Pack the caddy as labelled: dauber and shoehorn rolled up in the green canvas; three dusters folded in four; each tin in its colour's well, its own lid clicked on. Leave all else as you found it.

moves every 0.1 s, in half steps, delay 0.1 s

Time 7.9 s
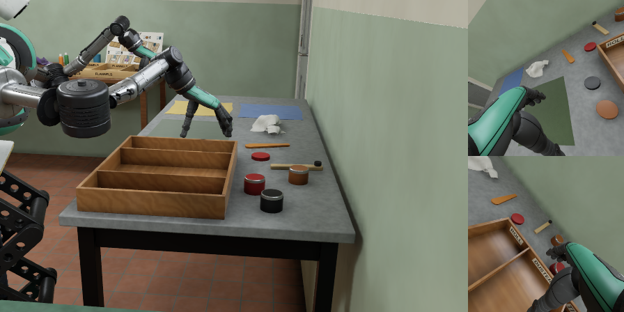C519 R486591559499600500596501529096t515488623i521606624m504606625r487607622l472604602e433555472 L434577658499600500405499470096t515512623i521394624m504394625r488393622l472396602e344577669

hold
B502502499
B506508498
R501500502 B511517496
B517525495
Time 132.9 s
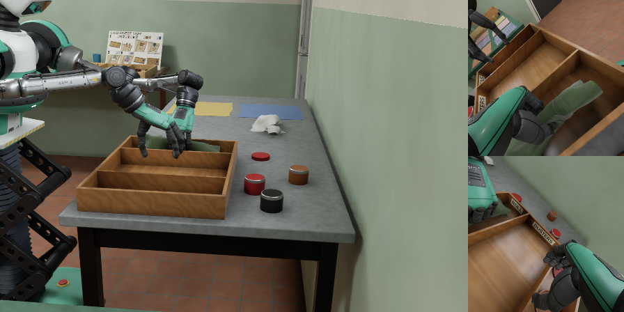C519 R458598534499600505598500520060t515509624i521584625m504584625r487585621l472587610e360553487 L460616596497598517520484597000t517466624i522450626m505453624r487453622l472449609e406576664

hold
hold
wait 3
L500500500497500500500t499490497i499503499m499495501r499494501l499496501
L500502500496500501500t498503500i501489501m499485502r499485501l499484501
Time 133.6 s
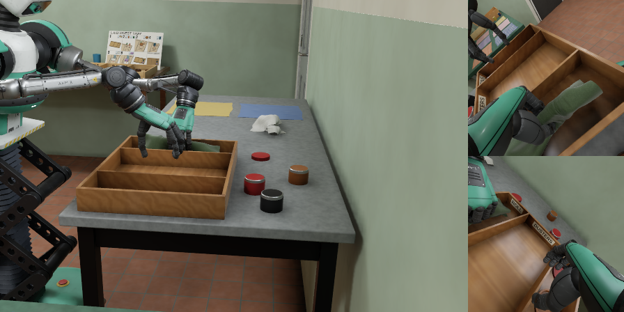C519 R458598535499600505598499520060t515509624i521584625m504584625r487585621l472587610e360553487 L460616596497599516520485597001t517466624i522449626m504451624r487450622l471447610e406576665

L498504501496500501500t498512500i501479500m499475501r500477500l500477500
Lt498515500i500479500m500480501r500482500l501482499
L500502500497500500500i498483498m500487500r501492499
L501504502497500500500t500505500i498492499r501494499l501496499
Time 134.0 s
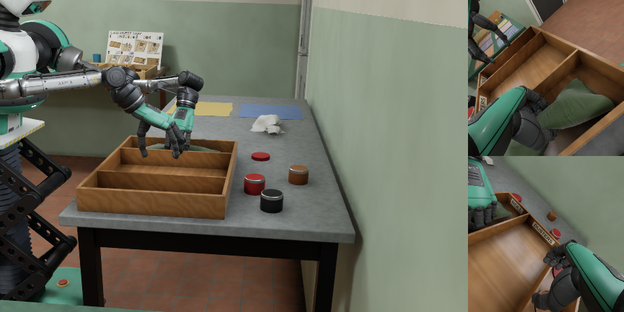C519 R458598535499600505598500520060t515509624i521584625m504584625r487585621l472587610e360553487 L460617596497599514520487597035t515479624i522428626m504428625r487430622l472427609e406577665

L500504503496500501500t500501500i499498500
hold
L498502501497500500500
L500502500497500500500
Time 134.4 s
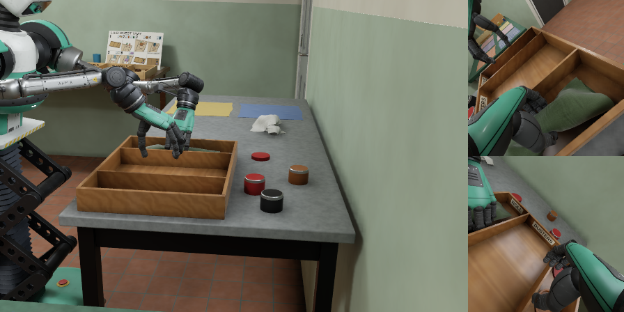C519 R458598535499600505598500520060t515509624i521584625m504584625r487585621l472587610e360553487 L459618596497599512520489597039t515480624i521426626m504426625r488426621l472425609e406579666

hold
hold
hold
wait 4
L498492501
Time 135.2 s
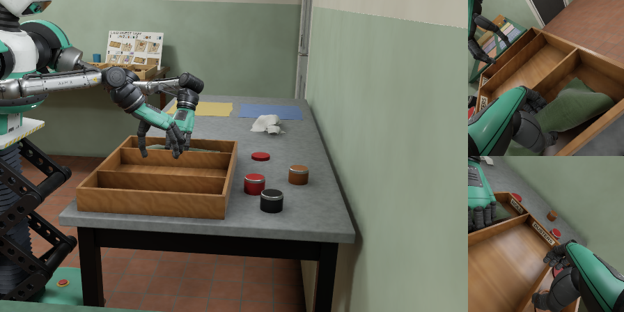C519 R458598535499600505598500520060t515509624i521584625m504584625r487585621l472587610e360553487 L460618596497599511520490597039t515480624i521426626m504426625r488426621l472425609e405579666

L498484501
L501476502
L501470502
L500466500
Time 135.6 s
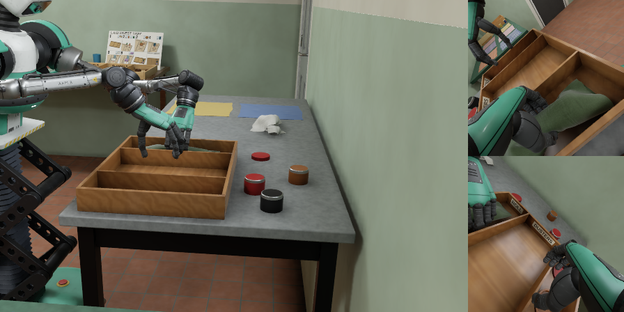C519 R458598535499600505598500520060t515509624i521584625m504584625r487585621l472587610e360553487 L460613597497599511520490597039t515480624i521426626m504426625r488426621l472425609e406577667

L498466501
L498468501499498498500
L497468502496494498500
L495468503496490498500
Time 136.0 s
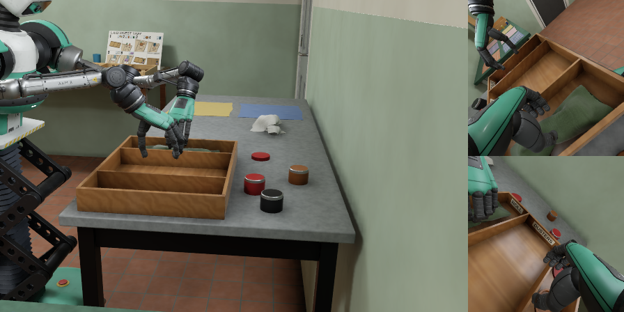C519 R458598534499600505598500520060t515509624i521584625m504584625r487585621l472587610e360553487 L459607597497599510519491598039t515480624i521426626m504426625r488426621l472425609e407576668

L495466506498490497500
L496468508498492497500
L493468507496492498500
L493468507496492498500
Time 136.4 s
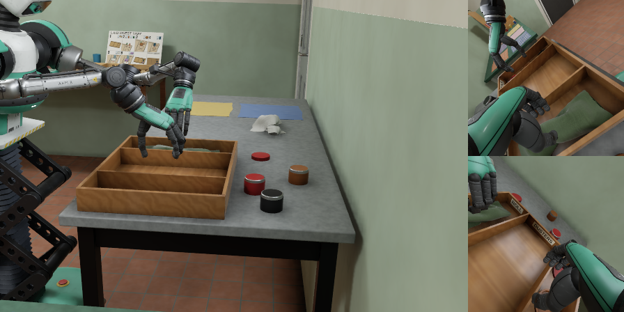C519 R458598535499600505598500521060t515509624i521584625m504584625r487585621l472587610e360553487 L458601598499600507512493599039t515480624i521426626m504426625r488426621l472425609e406576672

L493470507498494497500
L495476506498494497500
L496482505
L497490502
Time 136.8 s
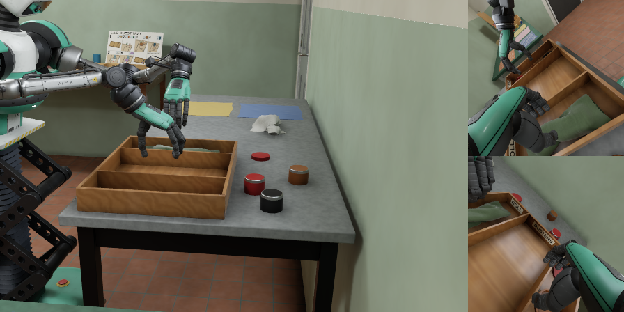C519 R458598535499600505598499520060t515509624i521584625m504584625r487585621l472587610e360553487 L457595599501600505507495600039t515480624i521426626m504426625r488426621l472425609e406576675

hold
hold
hold
R495498506t500506500i500495500m500494500r500494500l500496500 L496498505500492500500
R490496514500502500500i500489500m500489500r500489500l500490500 L492498513498484501500
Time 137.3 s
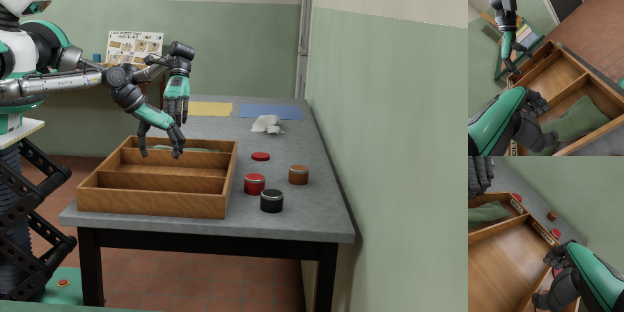C519 R458598535499600505598500520060t515509624i521584625m504584625r487585621l472586610e360553487 L457594599501600505506495600039t515480624i521426626m504426625r488426621l472425609e406576675

R486494522500504500500t500506500m500495500r500495500l500490499 L488496521498474501500
R482492527500506500500t500504500i500495500m500495500r500495500l500498499 L486496525498468501500
R482492530500506500500t500504500i500498500l500499500 L485494528498466501500
R480492531500506500500t500504500m500497500 L484494526498466501500e482510544
